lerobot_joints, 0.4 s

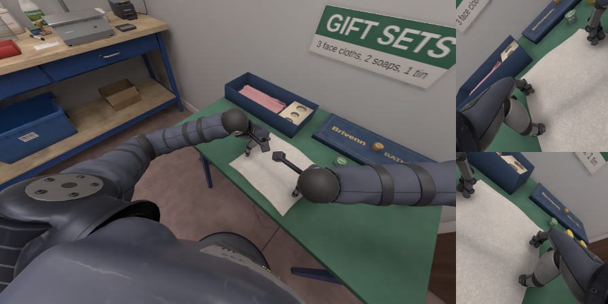R joints 95 29 -115 134 -131 97 -47, 407 -114 16, 1 -1 -100, 92 -40 2, 71, tips 15 3 124, 24 89 125, 7 90 125, -10 40 66, -21 39 59. L joints 45 35 -54 120 37 -82 37, 493 74 16, 1 0 -100, -89 46 -2, 73, tips 15 -2 124, 24 -88 125, 6 -91 125, -10 -41 66, -21 -39 60. Torso joints 595. Base. Camera 116 29 496, 53 24 -81, 41 -91 0
{"right_j1.pos": 95.2, "right_j2.pos": 29.2, "right_j3.pos": -114.6, "right_j4.pos": 134.4, "right_j5.pos": -130.7, "right_j6.pos": 96.9, "right_j7.pos": -47.4, "right_grip.pos": 74, "right_thumb_x.pos": 14.9, "right_thumb_y.pos": 3.0, "right_thumb_z.pos": 124.0, "right_index_x.pos": 24.0, "right_index_y.pos": 88.9, "right_index_z.pos": 125.3, "right_middle_x.pos": 6.7, "right_middle_y.pos": 89.7, "right_middle_z.pos": 125.1, "right_ring_x.pos": -9.6, "right_ring_y.pos": 40.5, "right_ring_z.pos": 65.5, "right_little_x.pos": -21.4, "right_little_y.pos": 38.9, "right_little_z.pos": 59.4, "left_j1.pos": 44.8, "left_j2.pos": 34.6, "left_j3.pos": -53.7, "left_j4.pos": 119.6, "left_j5.pos": 36.7, "left_j6.pos": -81.6, "left_j7.pos": 37.0, "left_grip.pos": 76, "left_thumb_x.pos": 14.7, "left_thumb_y.pos": -1.7, "left_thumb_z.pos": 123.7, "left_index_x.pos": 23.5, "left_index_y.pos": -87.7, "left_index_z.pos": 125.2, "left_middle_x.pos": 6.0, "left_middle_y.pos": -90.9, "left_middle_z.pos": 124.8, "left_ring_x.pos": -9.9, "left_ring_y.pos": -40.5, "left_ring_z.pos": 65.7, "left_little_x.pos": -21.4, "left_little_y.pos": -38.6, "left_little_z.pos": 59.8, "t1.pos": 594.7, "forward.pos": 0.0, "left.pos": 0.0, "turn_left.pos": 0.0}

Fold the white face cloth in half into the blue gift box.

{"right_j1.pos": 94.8, "right_j2.pos": 28.6, "right_j3.pos": -114.6, "right_j4.pos": 134.6, "right_j5.pos": -130.7, "right_j6.pos": 97.4, "right_j7.pos": -46.8, "right_grip.pos": 52, "right_thumb_x.pos": 15.0, "right_thumb_y.pos": 11.1, "right_thumb_z.pos": 124.0, "right_index_x.pos": 24.1, "right_index_y.pos": 81.7, "right_index_z.pos": 125.3, "right_middle_x.pos": 6.7, "right_middle_y.pos": 83.8, "right_middle_z.pos": 125.1, "right_ring_x.pos": -9.6, "right_ring_y.pos": 40.6, "right_ring_z.pos": 65.1, "right_little_x.pos": -20.9, "right_little_y.pos": 38.7, "right_little_z.pos": 59.2, "left_j1.pos": 44.4, "left_j2.pos": 34.9, "left_j3.pos": -53.8, "left_j4.pos": 119.9, "left_j5.pos": 36.8, "left_j6.pos": -81.6, "left_j7.pos": 37.0, "left_grip.pos": 71, "left_thumb_x.pos": 14.9, "left_thumb_y.pos": -2.1, "left_thumb_z.pos": 123.9, "left_index_x.pos": 23.6, "left_index_y.pos": -79.5, "left_index_z.pos": 125.2, "left_middle_x.pos": 6.0, "left_middle_y.pos": -91.3, "left_middle_z.pos": 125.8, "left_ring_x.pos": -9.9, "left_ring_y.pos": -40.5, "left_ring_z.pos": 65.8, "left_little_x.pos": -21.2, "left_little_y.pos": -38.6, "left_little_z.pos": 59.8, "t1.pos": 594.3, "forward.pos": -0.3, "left.pos": 0.0, "turn_left.pos": 0.0}
